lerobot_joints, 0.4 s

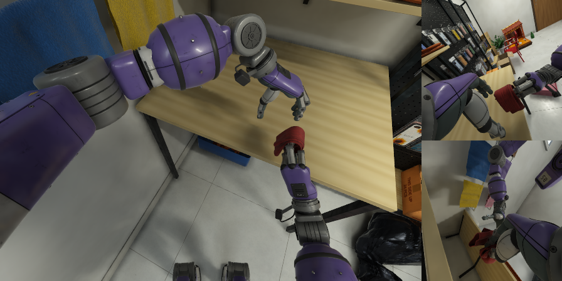R joints -5 3 8 96 165 -53 163, 399 -225 886, 98 -20 -1, 12 56 82, 1, tips 8 39 123, 23 50 126, 6 60 124, -10 43 56. L joints 93 5 -78 73 96 -60 -35, 455 -179 960, -8 -9 -99, 10 99 -10, 77, tips 15 -1 125, 21 -93 126, 4 -92 126, -13 -90 123. Torso joints 461. Base. Head 0 58. Camera 142 0 1333, 53 0 -85, 0 -100 0
{"right_j1.pos": -5.0, "right_j2.pos": 3.4, "right_j3.pos": 8.4, "right_j4.pos": 96.3, "right_j5.pos": 165.0, "right_j6.pos": -53.3, "right_j7.pos": 162.8, "right_grip.pos": 1, "right_thumb_x.pos": 7.9, "right_thumb_y.pos": 39.4, "right_thumb_z.pos": 123.1, "right_index_x.pos": 23.2, "right_index_y.pos": 49.8, "right_index_z.pos": 125.6, "right_middle_x.pos": 6.1, "right_middle_y.pos": 60.0, "right_middle_z.pos": 124.2, "right_ring_x.pos": -10.2, "right_ring_y.pos": 42.9, "right_ring_z.pos": 55.6, "left_j1.pos": 93.5, "left_j2.pos": 5.0, "left_j3.pos": -77.8, "left_j4.pos": 73.5, "left_j5.pos": 95.8, "left_j6.pos": -60.0, "left_j7.pos": -35.3, "left_grip.pos": 80, "left_thumb_x.pos": 14.9, "left_thumb_y.pos": -0.8, "left_thumb_z.pos": 124.8, "left_index_x.pos": 20.9, "left_index_y.pos": -92.9, "left_index_z.pos": 125.6, "left_middle_x.pos": 3.5, "left_middle_y.pos": -92.2, "left_middle_z.pos": 125.8, "left_ring_x.pos": -12.7, "left_ring_y.pos": -90.1, "left_ring_z.pos": 122.6, "t1.pos": 461.0, "forward.pos": 0.0, "left.pos": 0.0, "turn_left.pos": 0.0, "pan.pos": 0.0, "tilt.pos": 58.0}

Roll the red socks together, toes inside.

{"right_j1.pos": -5.0, "right_j2.pos": 3.4, "right_j3.pos": 8.4, "right_j4.pos": 96.3, "right_j5.pos": 165.0, "right_j6.pos": -53.3, "right_j7.pos": 162.8, "right_grip.pos": 0, "right_thumb_x.pos": 17.1, "right_thumb_y.pos": 55.3, "right_thumb_z.pos": 117.3, "right_index_x.pos": 20.5, "right_index_y.pos": 39.6, "right_index_z.pos": 122.0, "right_middle_x.pos": 5.7, "right_middle_y.pos": 54.5, "right_middle_z.pos": 121.9, "right_ring_x.pos": -10.2, "right_ring_y.pos": 42.9, "right_ring_z.pos": 55.6, "left_j1.pos": 92.6, "left_j2.pos": 0.9, "left_j3.pos": -77.7, "left_j4.pos": 71.7, "left_j5.pos": 95.3, "left_j6.pos": -59.4, "left_j7.pos": -36.8, "left_grip.pos": 88, "left_thumb_x.pos": 14.9, "left_thumb_y.pos": 3.2, "left_thumb_z.pos": 124.7, "left_index_x.pos": 20.8, "left_index_y.pos": -96.2, "left_index_z.pos": 125.5, "left_middle_x.pos": 3.6, "left_middle_y.pos": -96.0, "left_middle_z.pos": 125.7, "left_ring_x.pos": -12.7, "left_ring_y.pos": -97.2, "left_ring_z.pos": 121.3, "t1.pos": 461.0, "forward.pos": -0.1, "left.pos": 0.1, "turn_left.pos": 0.0, "pan.pos": 0.0, "tilt.pos": 57.9}
